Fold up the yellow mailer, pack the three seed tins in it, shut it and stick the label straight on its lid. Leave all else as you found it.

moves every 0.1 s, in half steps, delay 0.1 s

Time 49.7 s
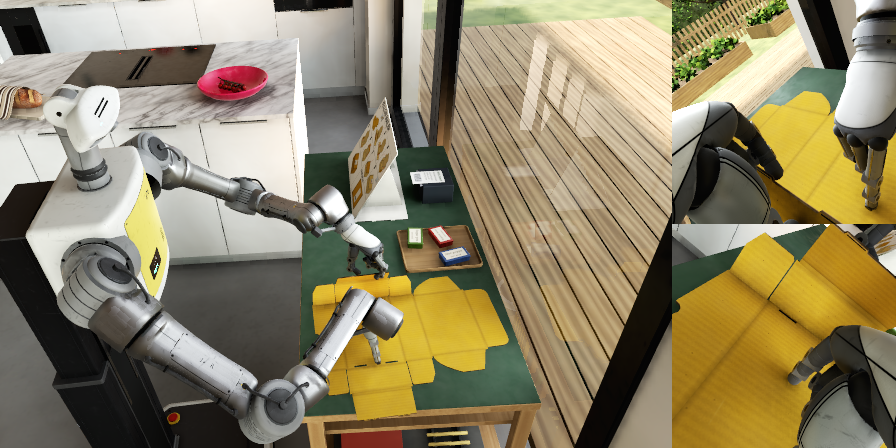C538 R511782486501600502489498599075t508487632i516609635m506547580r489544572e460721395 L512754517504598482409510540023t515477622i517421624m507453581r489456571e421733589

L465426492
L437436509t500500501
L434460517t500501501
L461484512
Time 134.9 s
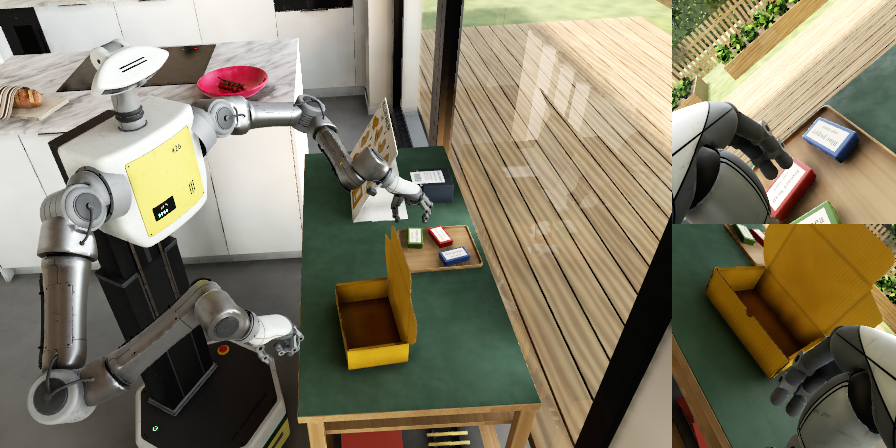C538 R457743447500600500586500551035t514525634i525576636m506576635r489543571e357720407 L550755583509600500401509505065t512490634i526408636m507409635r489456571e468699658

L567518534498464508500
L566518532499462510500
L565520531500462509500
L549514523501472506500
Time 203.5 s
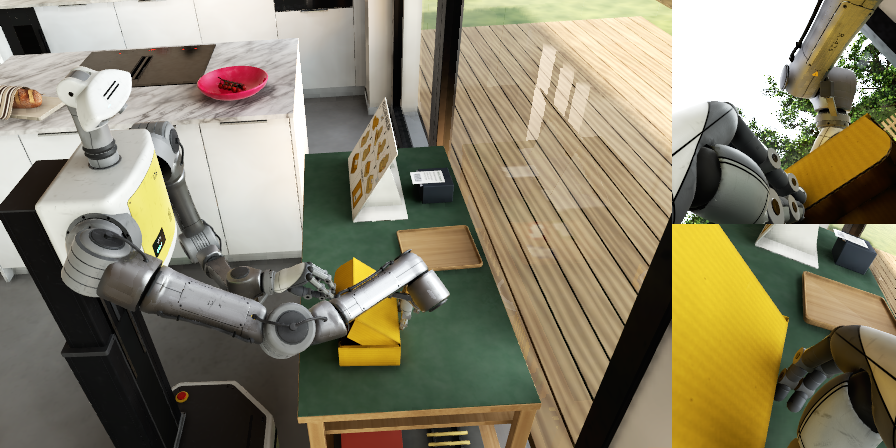C538 R533769495476597500521505598044t514521633i526581635m507581635r489543572e466707432 L487749498582557498443582501000t517457635i525448635m507448634r489456568e382760570

L484432500500500504500t501491497i500499500m500500499e500502474
Ri499500500 L492448500500500512500t499503499i501490501m501489501r500501502e512502470
L500462498500500516500t497517500i501479501m501479502r500501504e536498478
L504468498502500518500t496522500i501479500m500477501e554496486
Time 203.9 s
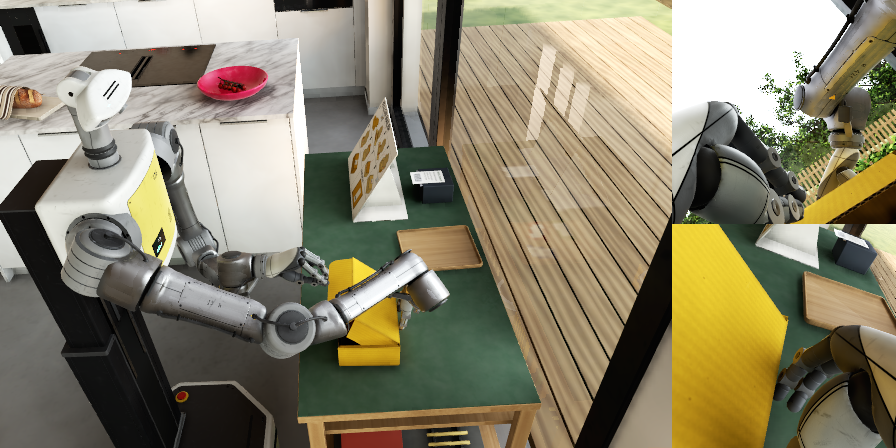C538 R533769495476597500521505598045t514520634i526581635m507581635r489543572e466707432 L482735498579561498439579501000t518456634i525444636m507445634r489456568e382761566

L510472500502498518500i500484499m500484500e566492488
L516474498500498518500i500492499m500493500e572488488
L526476498500500520500e578484489
L534480498502500520500e584480491
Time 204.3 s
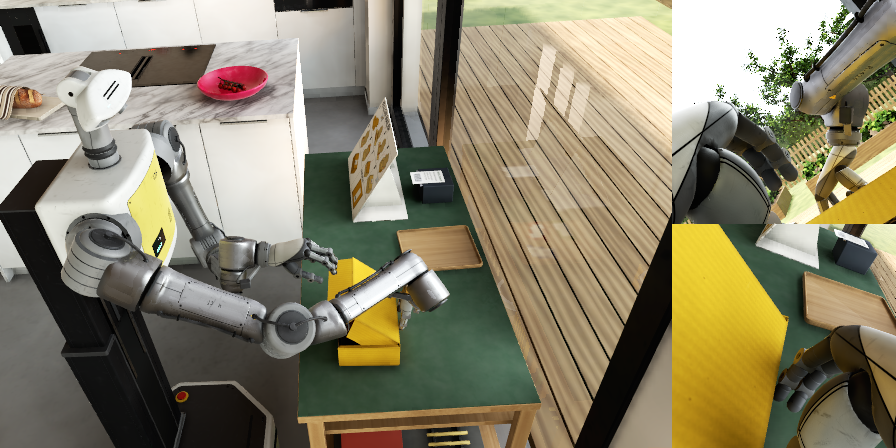C538 R533769495476597500520505598044t514521634i526581635m507581635r489543572e466707432 L485730498571571498429571501038t514477634i526423635m507422635r489457571e395759564

L540484498502500518500e586474495
L544486500500500518500e586470501
L534488500500500514500e566474500
L514492500e534486500
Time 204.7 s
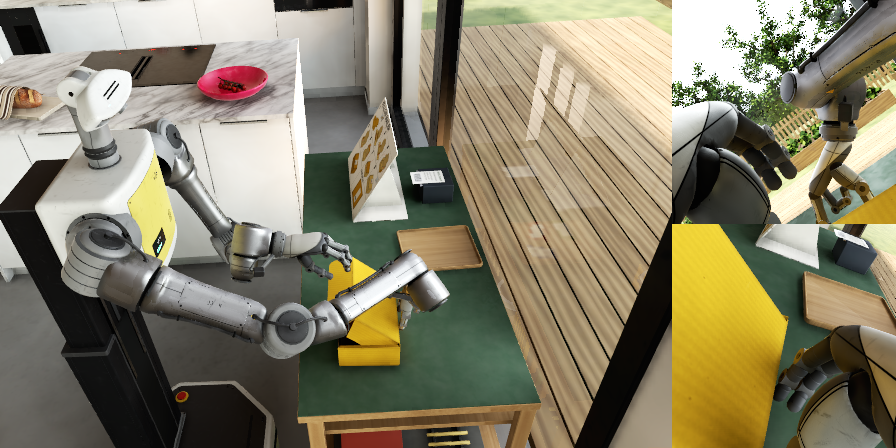C538 R533769495476597500521505598044t514521634i526581635m507581635r489543572e465707432 L493727498560580499420560502040t514478634i526421635m507421635r489457571e413754563

hold
hold
hold
hold
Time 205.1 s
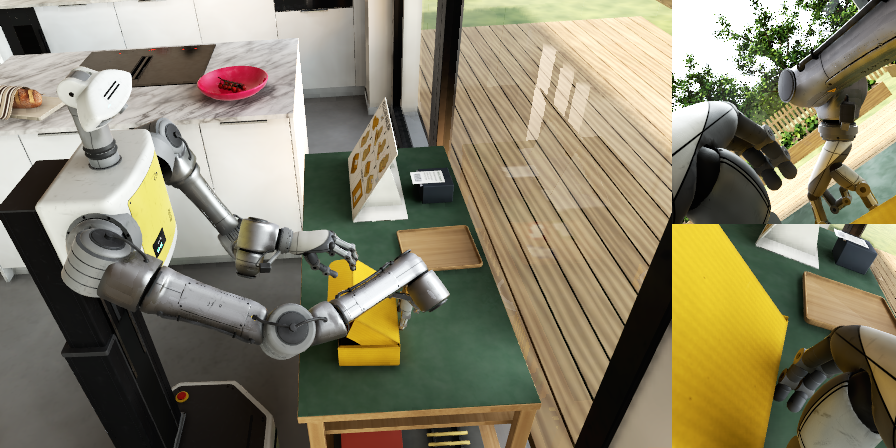C538 R533769495476597500521505598044t514521634i526581635m507581635r489543572e465707431 L495727497558582499418558502040t514478634i526421635m507421635r489457571e417752563

R498498502
hold
hold
hold
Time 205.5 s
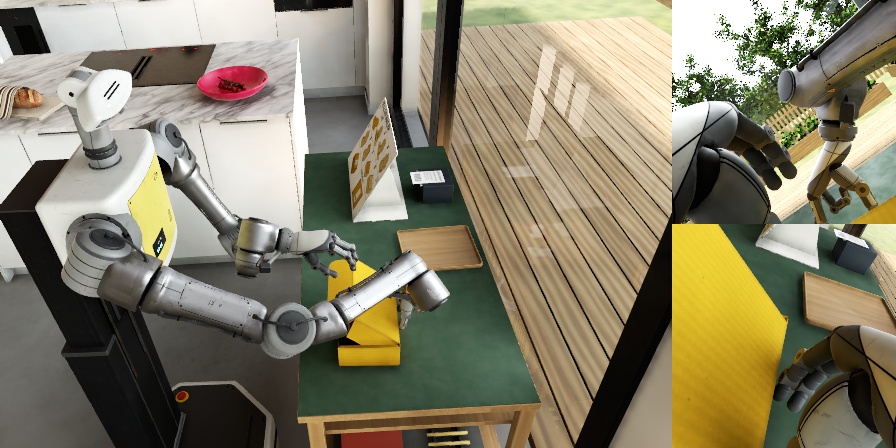C538 R533769495476597500520505598044t514521634i526581635m507581635r489543572e466707432 L495727498558582499418558502040t514478634i526421635m507421635r489457571e417752563

L496530500e508494530
L496558500e502496548
L500552504e494500534
L502534504e490502516
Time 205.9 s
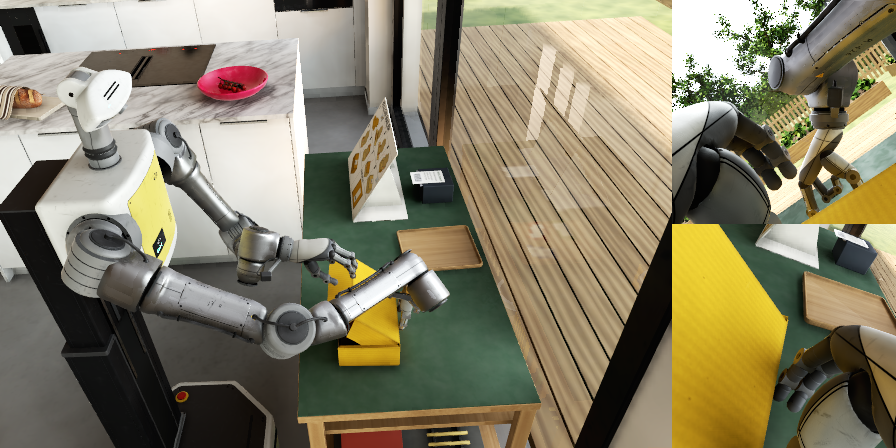C538 R533769495476597500521505598044t514521634i526581635m507581635r489543572e466707432 L495735497558582499418558502040t514478634i526421635m507421635r489457571e417752568

L500528500e490502510
L500532500e490502510
R498498500 L504532500e492500510
L508532500e496500508
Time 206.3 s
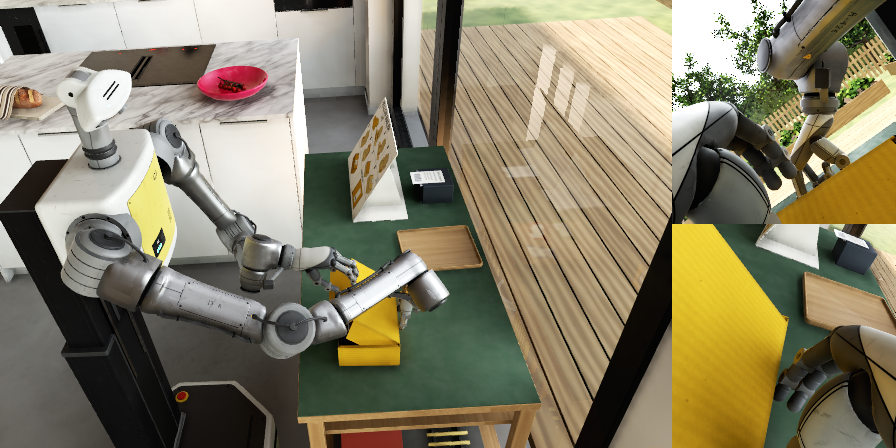C538 R533769495476597500521505598044t514521634i526581635m507581635r489543572e466707432 L495740498558582499418558502040t514477634i526421635m507421635r489457571e414753571

L512532500500500500500e496500506
L516534500e488506498
Ri500499500 L518530500t500498500e488504496
L518528500
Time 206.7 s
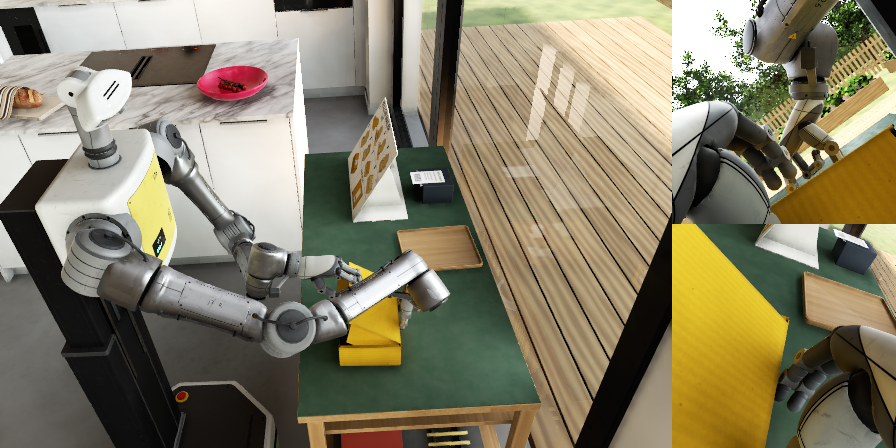C538 R534769495476597500520505598044t514521634i526581635m507581635r489543572e466706432 L498747498557582499418557502042t514480634i526421635m507421635r489457571e412753571

Rt500500499 L512530500500500500500t501496500
L506534502500500502500t501495500
L500528502500500506500t501494500
L496520500500500508500t501493500
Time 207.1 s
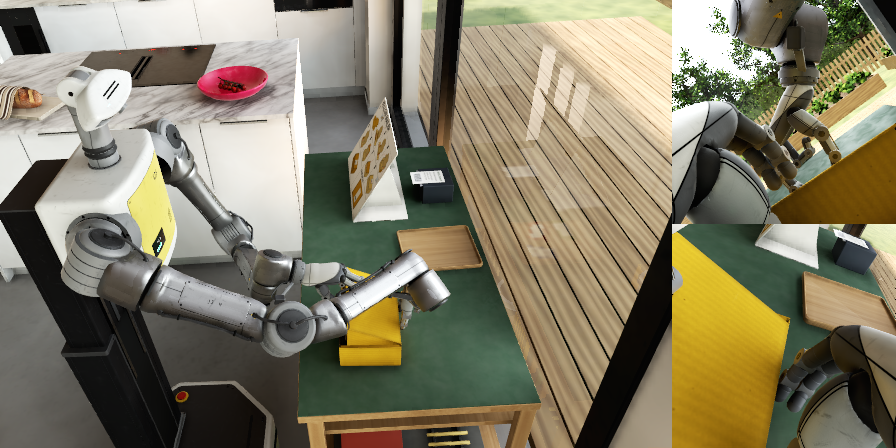C538 R534769495476597500521505598044t514520634i525581635m507581635r489543572e466706432 L500755498555583499417555502043t513480634i526421635m507421635r489457571e410754571

L494514500500500506500
L492512500500500506500t501497500i500498500m500497500
Rt500501501 L484510500500500508500t500499499i500496500m500496500
L476508502500500510500t500498499i500499500m500499500
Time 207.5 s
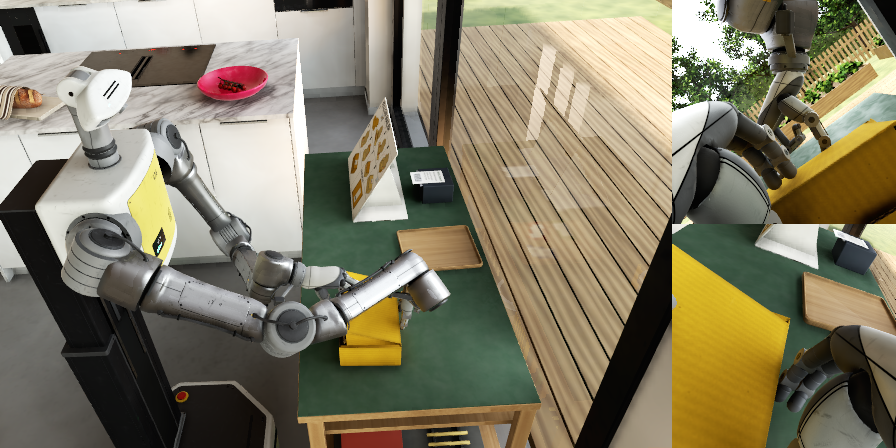C538 R534769495476597501521505598045t514520634i525581635m507581635r489543572e466706432 L498758498550586499414550502042t514478634i526420635m507420635r489457571e409755571

Ri501500500 L478510502500500508500t500501500i500497500m500497500e496502502
L482514500500500506500t499505500
L486522500500500500500i500498500m500499500
L488528500t499504500i499499500
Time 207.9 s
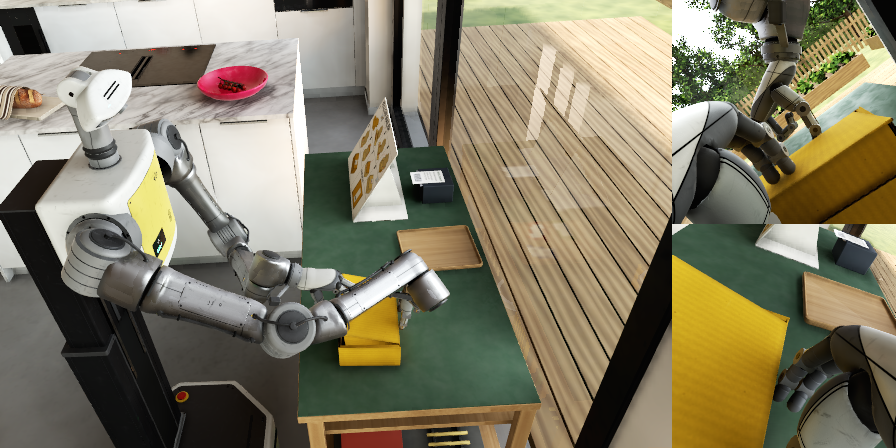C538 R533769495476597500520505598043t514521634i526581635m507581635r489543572e466707432 L494761498546589499411546502049t514480634i526415635m507414635r489457571e407755571

Rt500499500i499500500 L492526500500500498500
L494524500t500501500m499503499
L496524500i500501500m499504499
L496522500m499505499
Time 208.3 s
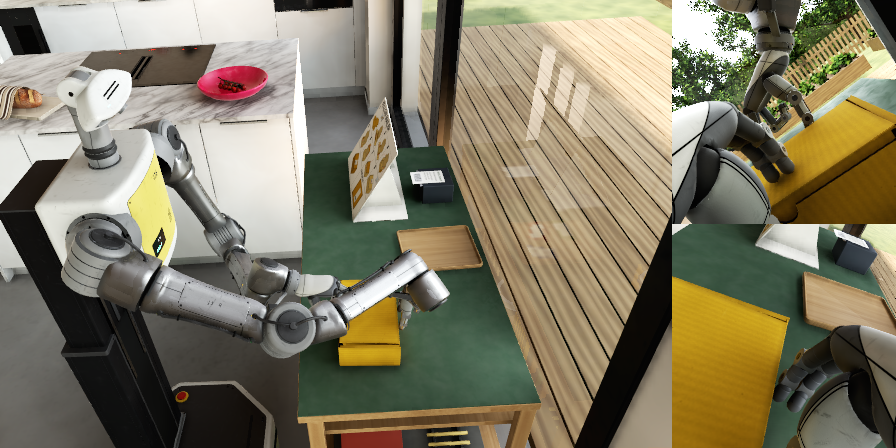C538 R533769495476597500521505598044t514521634i525581635m507581635r489543572e466706432 L493767498547588499412547502053t513483634i525415635m507413635r489457571e403756572

L496514502
R498490500t500499500i500501500m500501500 L496498504m500506500
R502460492500504498500t500497500i500503500m500503500 L496462514502504502500e518492516
R506426480500508494500 L496426528506512502500m500507500e532484534
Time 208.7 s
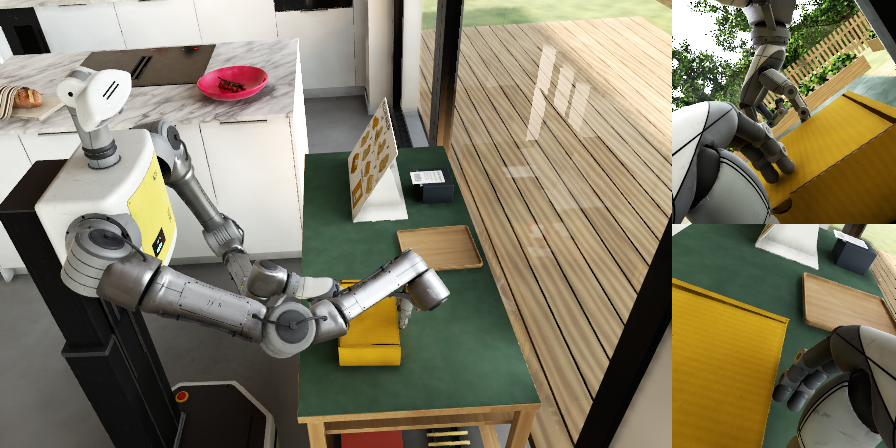C538 R534768495476597501521505598045t514520634i525581635m507582635r489543572e466706432 L492768498547588499412547503051t513483634i525415635m506415635r489457571e402756572

R494420460498514488500 L498420550510522502500m501500500e536474564
R478434442498522484500 L498440570514528502500m500497500e531464596
R466448430498526482500 L499456578518532502500m500497500e529450614
R462456428498526480500 L503462580518534504500m500498500
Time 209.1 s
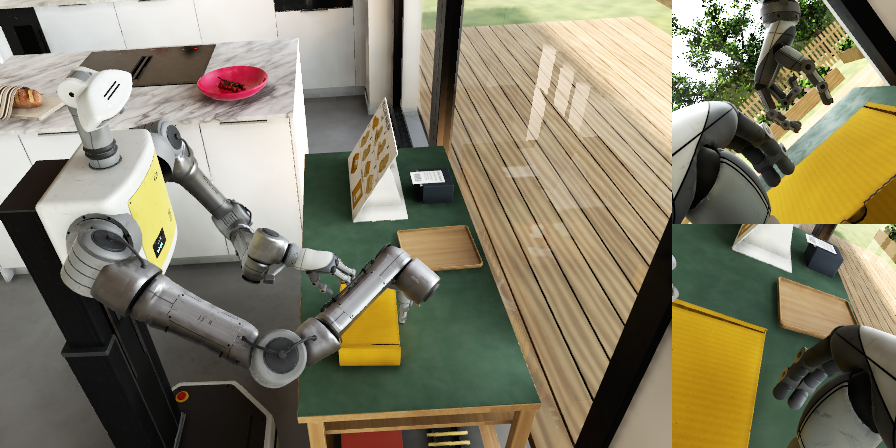C538 R533754487484599501531504595050t513518634i525584635m507584635r489543572e462706414 L492755508546589498413545518050t513483634i525415635m507417635r489457571e408751586

R462462428498526480500 L503466580516534504500
R462464428498526480500 L503468582516532502500
R462464430498526480500 L503466582516532502500
R464466434498524482500 L501468576516532504500e511392610
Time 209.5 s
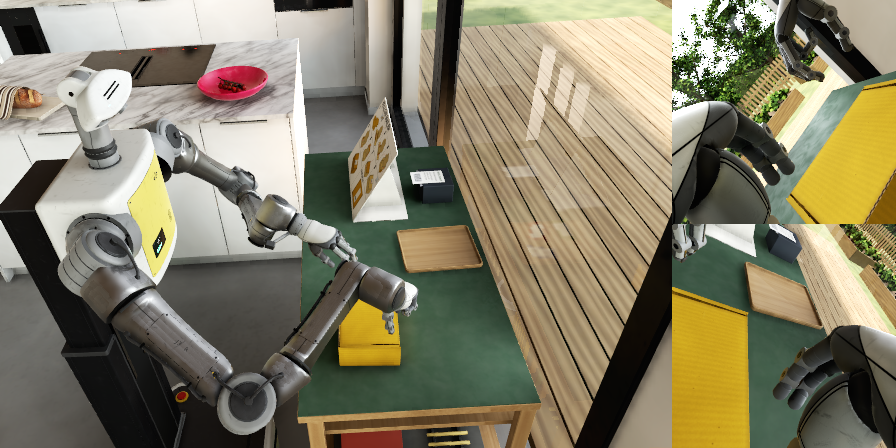C538 R525744470502600501551498586050t513518634i525584635m507584635r489543572e450710393 L493747527544590499421539548051t513483634i525415635m507416635r489457571e411737612

R478478458498516490500 L500480546510520502500e510424568
R492492484 Le506470524
L500500502
hold
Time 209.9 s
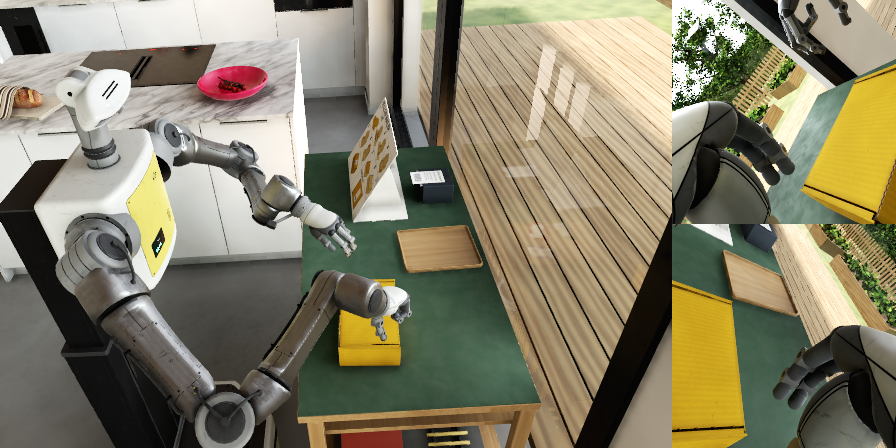C538 R522741463509600500559495580050t513518634i525584635m507584635r489543572e441711384 L493743535543590499427535559051t513483634i525415635m507416635r489457571e413722627

L498498500
hold
hold
L496498498
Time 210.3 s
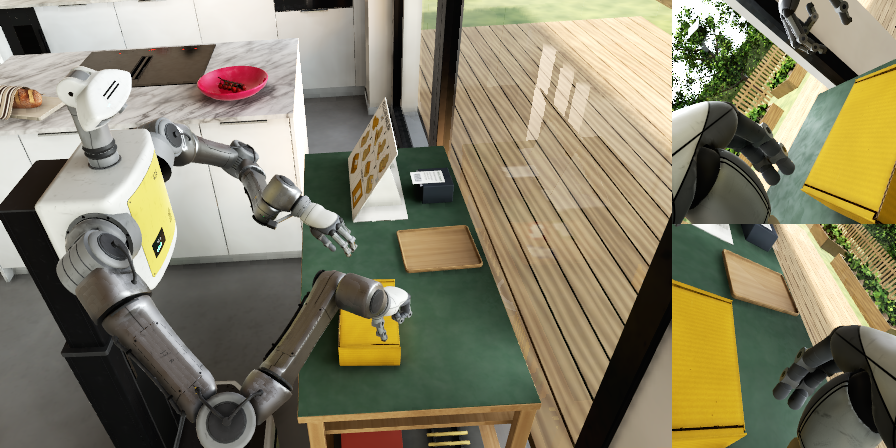C538 R522741462508600500559495581050t513518634i525584635m507584635r489543572e442711384 L493743536543590499427535559051t513483634i525415635m507416635r489457571e413722627

R498498500
hold
L498498500
hold
Rt500499500i500502501m500499500
Rt499493501i499509502m499490497
Rt497484501i495518501m498472478
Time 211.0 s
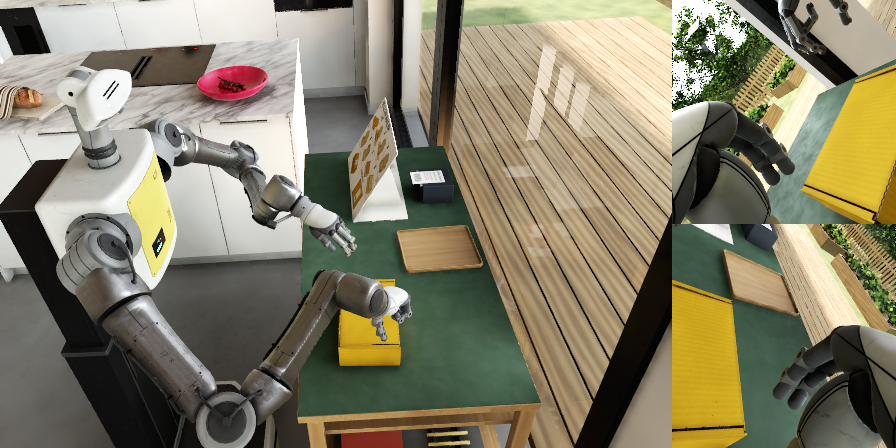C538 R522741463508600500559495581050t513517634i525584636m507584635r489543572e442711384 L493743535543590499427535559051t513483634i525415635m507416635r489457571e413722627

Rt496477499i492520499m500466457
Rt497481498i493518497m501479458
Rt498489498m501492474
Rm500499488
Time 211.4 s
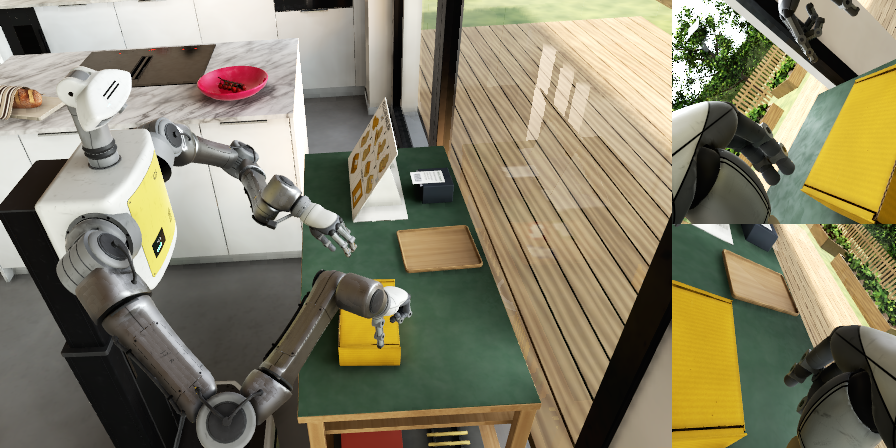C538 R522741462508600500559495581065t510497635i519606636m506550600r489543572e442711384 L493743535543590499427535559051t513483634i525415635m507416635r489457571e413722627

Rm501499494
hold
hold
R498502500502500498500m500500499e498496494
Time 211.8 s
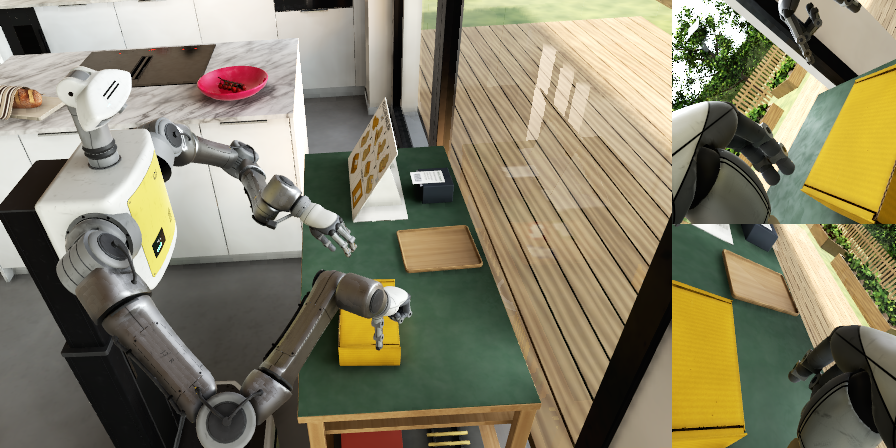C538 R522741462508600500559495581073t509490633i517612634m507547581r489543572e442711384 L493743535543590499427535559051t513483634i525415635m507416635r489457571e413722627

R500508498508498496500e494494488
R500512496512498496500e488496484
R500518492516498494500e482494478
R500522488520500492500e474492470
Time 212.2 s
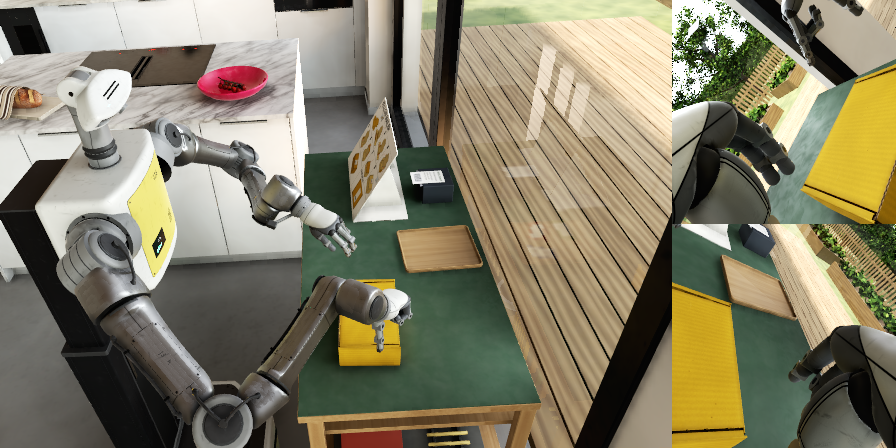C538 R523743462510599504558491581073t509490633i517612634m507547580r489543572e440710381 L493743535543590499427535559051t513483634i525415635m507416635r489457571e413722627

R500526482524500490500e468490464
R500526474528502486500e464486458
R500524464532506484500e458482454
R498522452534508484500e456478454
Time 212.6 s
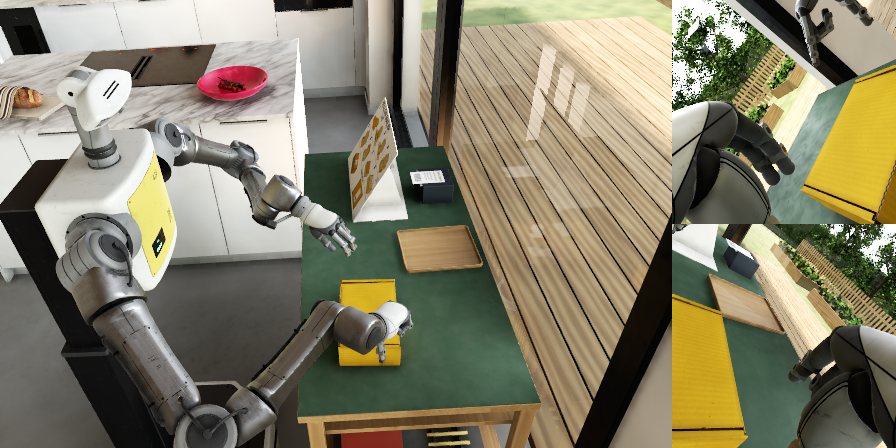C538 R524748460517596521557473578073t509490633i517612634m507547580r489543572e434708373 L493743535543590499427535559051t513483634i525415635m507416635r489457571e413722627

R496518438534512482500e452474454
R495512424532516478500e452470454
R493508410530520476500e452466456
R491502398528524474500e454466460
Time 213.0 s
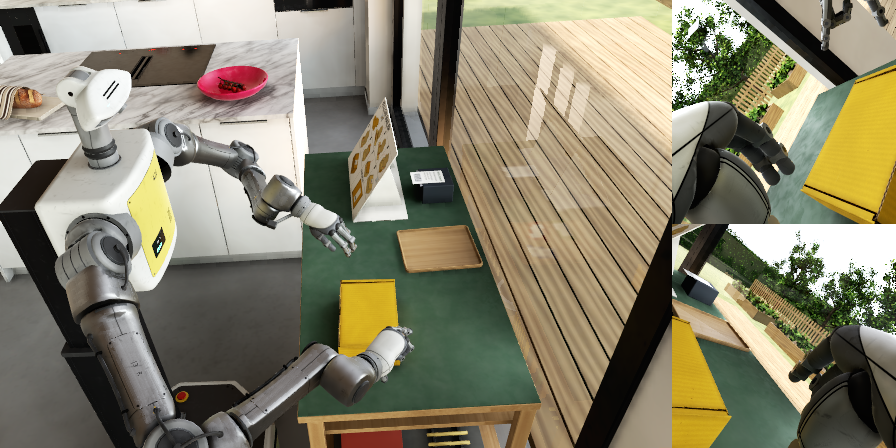C538 R524751448532585541558448563073t509490633i517612634m507547580r489543572e423702363 L493743535543590499427535559051t513483634i525415635m507416635r489457571e413722627

R487496390526526474500e456462464
R483492384522528474500e458462468
R479486382518528474500e462464472
R475482386514526476500e464468476
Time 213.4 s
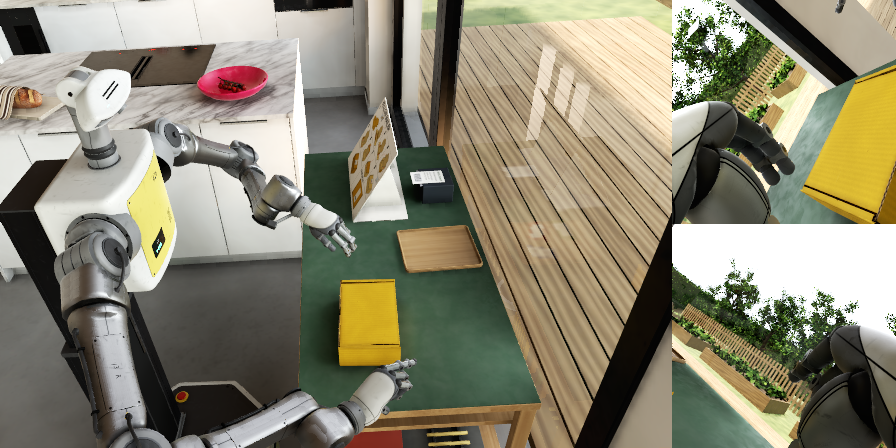C538 R523750425555569547555427541073t509490633i517612634m507547580r489543572e412694354 L493743535543590499427535559051t513483634i525415635m507416635r489457571e413722627

R475480396510524478500e470472482
R475482408506522480500e476476486
R477484426504518482500e482482490
R480486446504514486500e488488494
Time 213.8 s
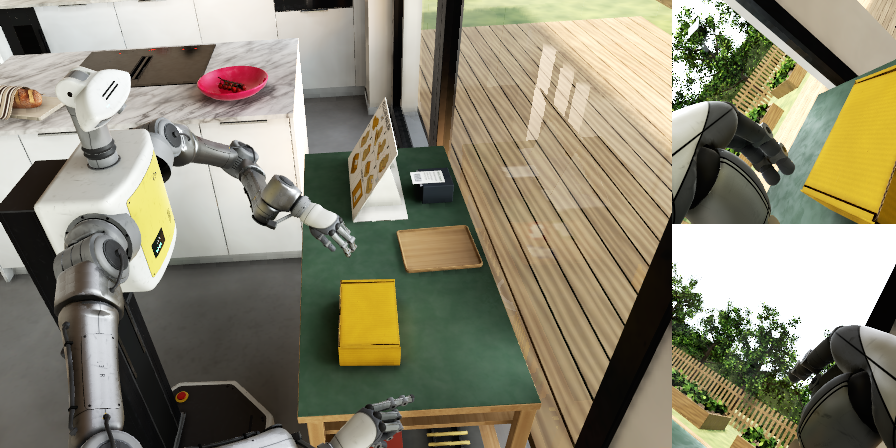C538 R518746401573554541548416525073t509490633i516612634m507547580r489543572e405687350 L493743535543590499427535559051t513483634i525415635m507416635r489457571e413722627

R488490468502508492500
R494494486500504496500
hold
hold
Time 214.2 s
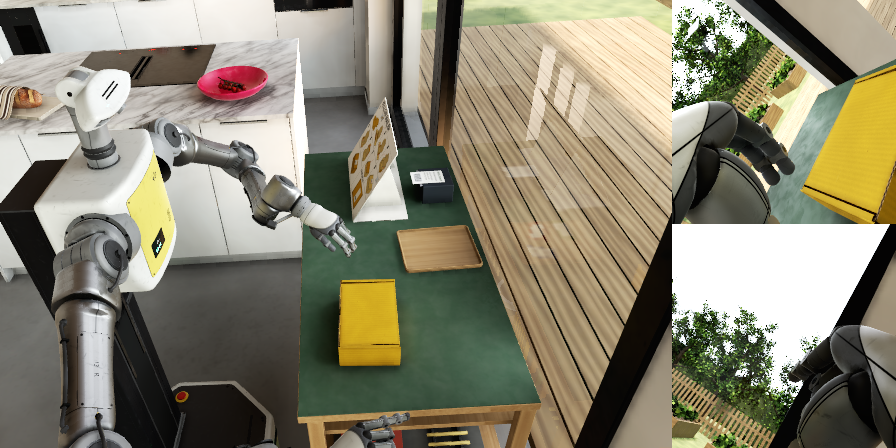C538 R516744393579548537544412520073t509490633i516612634m507547580r489543572e403685348 L493743535543590500427535559051t513483634i525415635m507416635r489457571e413722627

hold
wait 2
R498498504
hold
hold
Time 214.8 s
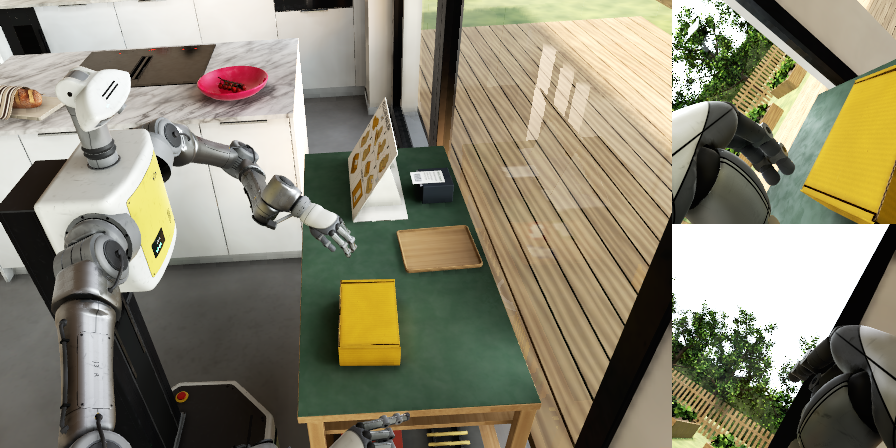C538 R516744393580548536544412520073t509490633i516612634m507547580r489543572e403685348 L493743535543590500427535559051t513483634i525415635m507416635r489457571e413722627

hold
B501501504
B503505512
B505510523
B507515533
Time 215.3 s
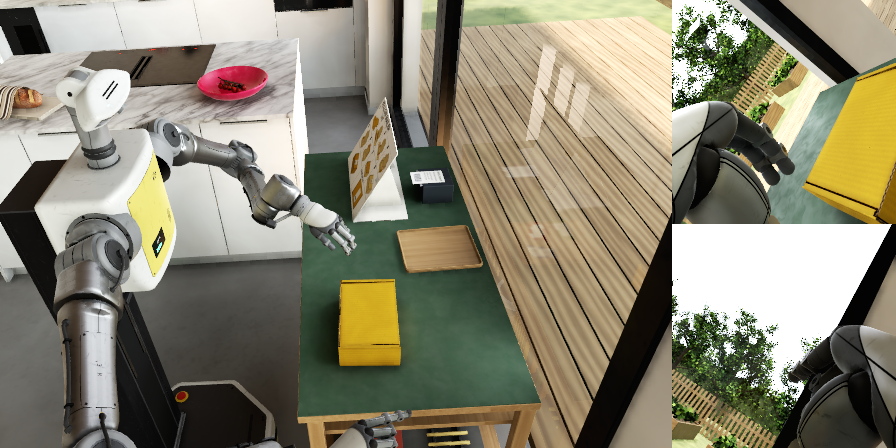C538 R518744396579548538544412521073t509490633i516612634m507547580r489543572e405685350 L493743537543590500426535558051t513483634i525415635m507416635r489457571e411722629

B509519543
B511523553
R498496502 B512526561
B513529567
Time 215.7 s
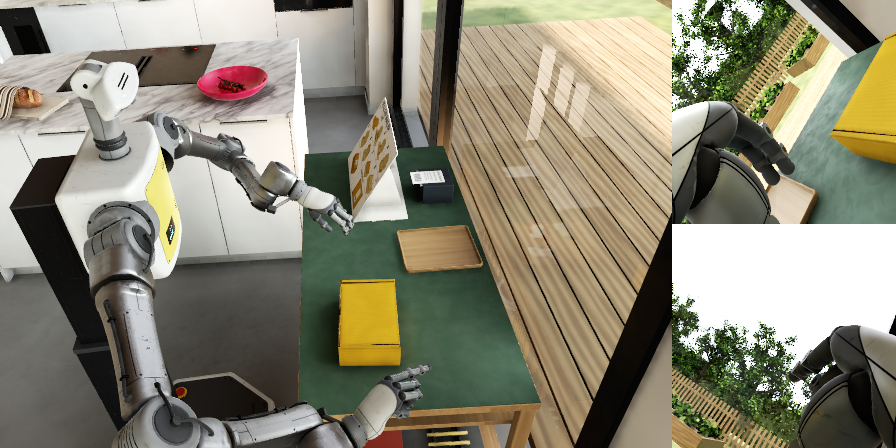C538 R533744425574548547541412526073t509490633i516612634m507547580r489543572e427685365 L491743563542591506420534548051t513483634i525415635m507416635r489457571e398722642

B514532573
B515534577
B516535580
B516536581
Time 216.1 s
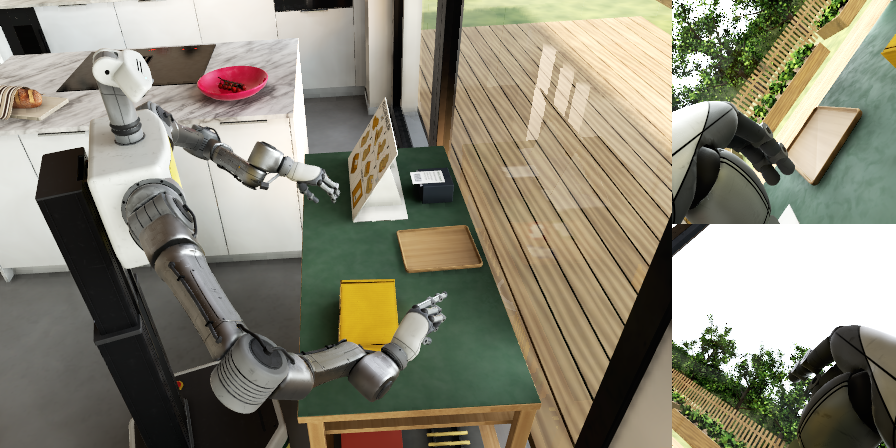C538 R550744477562548562534412534073t509490633i516612634m507547580r489543572e459685396 L480743603540591514411534530051t513483634i525415635m507416635r489457571e372722661

B516535580
B515534577
L497498498500500500500 B514532573
B513530568
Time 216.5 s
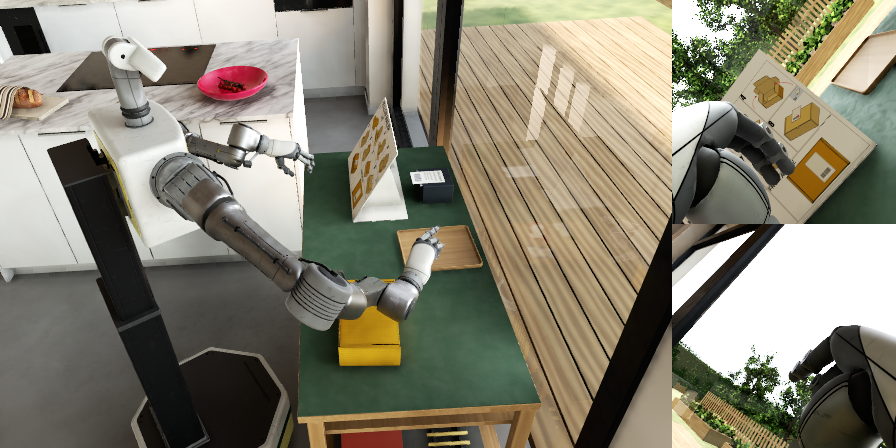C538 R556744539546548575525412541073t509490633i516612634m507547580r489543572e486685438 L457743644536591523407535508051t513483634i525415635m507416635r489457571e339722675

B512527561
B511523554
B510519545
B508515535
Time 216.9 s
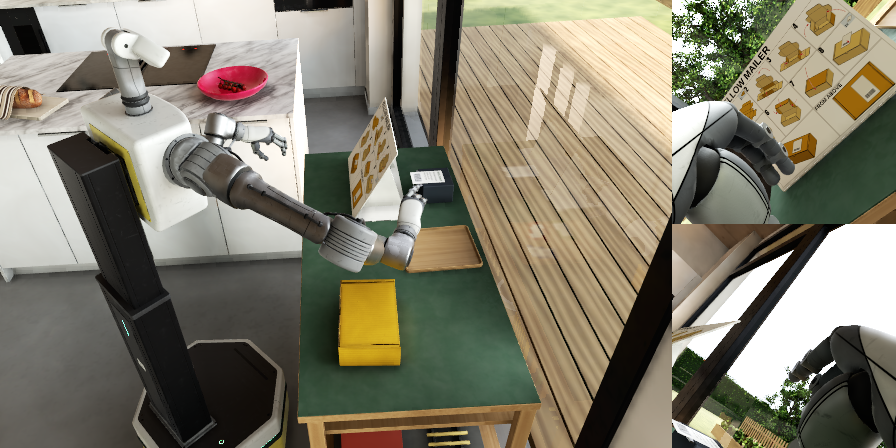C538 R549743587531548582517413545073t509490633i516612634m507547580r489543572e500685475 L433743672531591529407535491051t513483634i525415635m507416635r489457571e311722680

B505510524
B502505513
hold
hold
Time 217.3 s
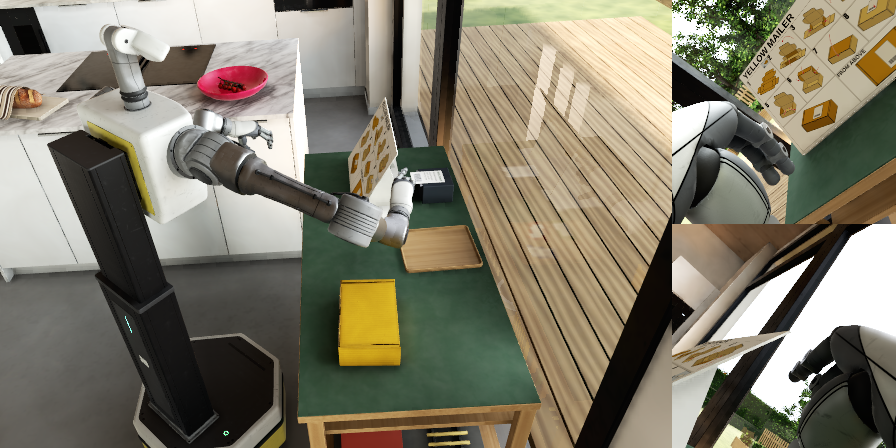C538 R544743606525548584514413547073t509490633i516612634m507547580r489543572e504685491 L422743682528591531408535483051t513483634i525415635m507416635r489457571e300722681

hold
hold
hold
hold
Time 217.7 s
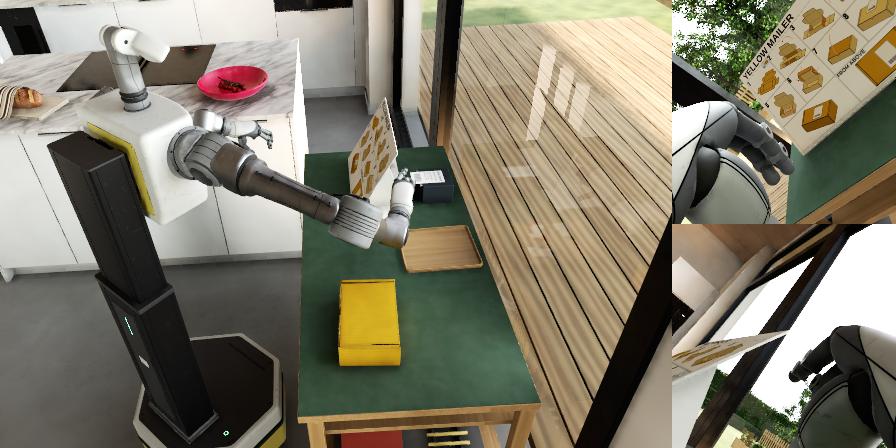C538 R545744606524548584514412546073t509490633i516612634m507547580r489543572e504685491 L422743682528591532408534483051t513483634i525415635m507416635r489457571e300722681

hold
hold
hold
L497498500
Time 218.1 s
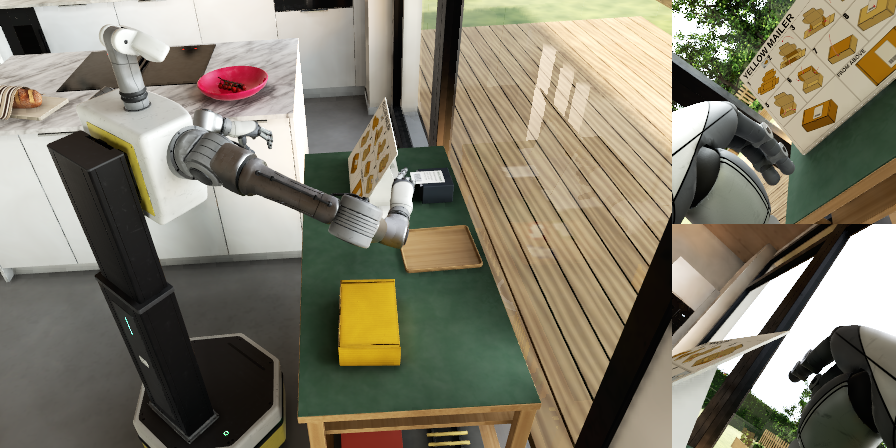C538 R545743606525548584514412546073t509490633i516612634m507547580r489543572e504685491 L422743682528591532408534484051t513483634i525415635m507416635r489457571e300722681

R500502506t501506501i500497501
R503512516t502509501i500493501
R507520523t502511500i500490501
R508520528t502510500i500490500
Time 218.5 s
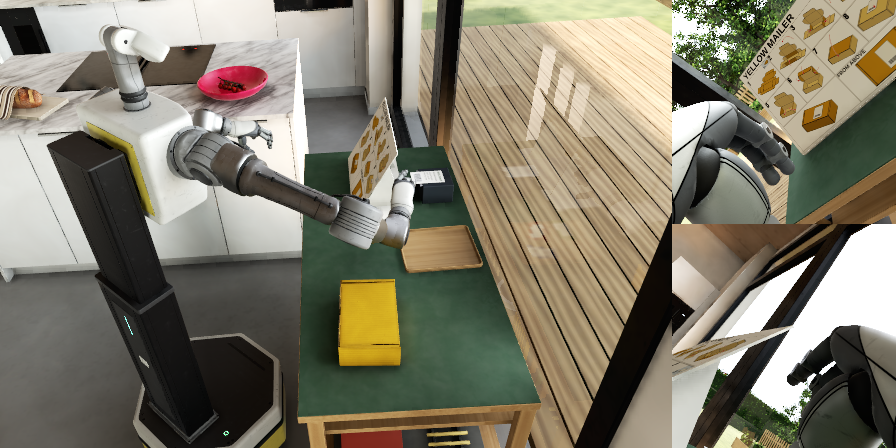C538 R545745607524548584514412546065t510496634i517608635m507547580r489543572e504687492 L422743682528591532408534484051t513483634i525415635m507416635r489457571e300722681

R508520528500502500500t502510500i500491500
R506520526t502510500i500491500
R507520523t502510500i500490500
R508518525t502510500i500490500
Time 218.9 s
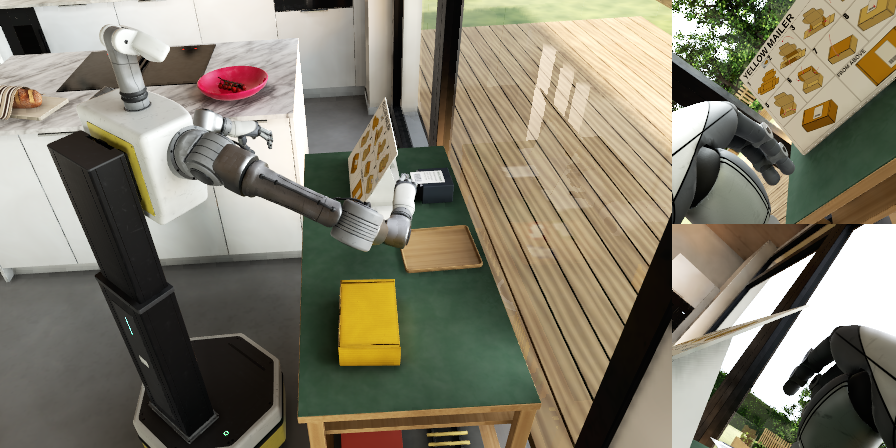C538 R548751614525548584514412546043t512511634i517593636m507547580r489543572e504693498 L422743682528591532408534484051t513483634i525415635m507416635r489457571e300722681

R508518528t502510500i500490500
R508518528t501509500i499489500
R508518528t501507500i499489500
R506516529t501506500i500495500
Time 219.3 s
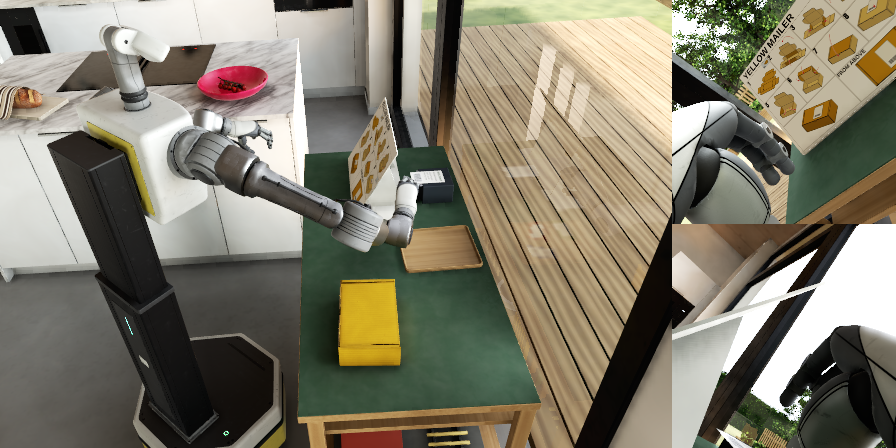C538 R550755620525548584514412546024t514523634i516579636m507547580r489543572e505699504 L422743682528591532408534484051t513483634i525415635m507416635r489457571e300722681

R506514529499502498500t500501500i500496500
R508514528t500502500
R506512526t500502500i501494499r500500499e501514536
R505510525t501511498i502486497m500500497r500500497
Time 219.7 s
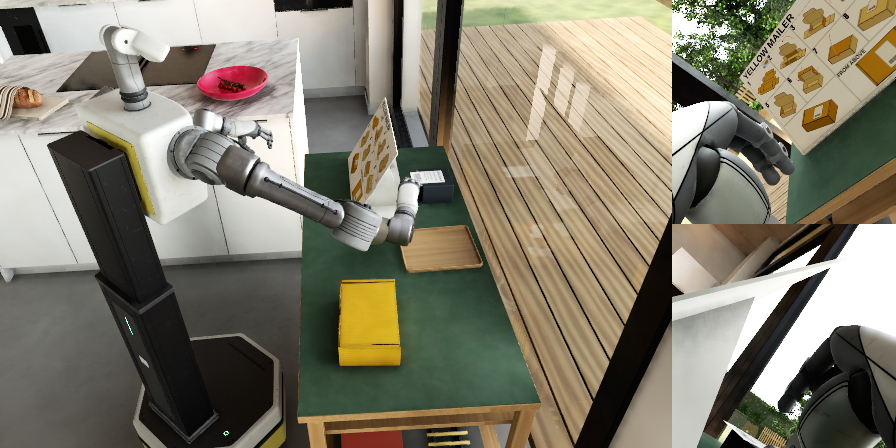C538 R552759626525548584514413546018t515526634i516574636m507547580r489543572e504703510 L422743682528591532408534484051t513483634i525415635m507416635r489457571e300722681

R504508523t500501500i500501500m500501500r499500500
R503508519i499505501r500500501
R503506516
R502506514
